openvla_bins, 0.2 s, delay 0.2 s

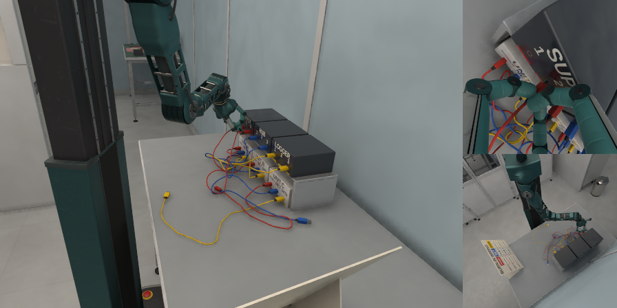R 43 -113 1315, 59 63 51, 63 3 -77, 9, tips 0 -14 136, -7 -4 125, -14 8 135. Base. Camera 596, 3 -90 -42

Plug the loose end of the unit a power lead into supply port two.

130 127 128 130 128 126 20 128 128 129 129 129 131 127 129 130 128 128 128
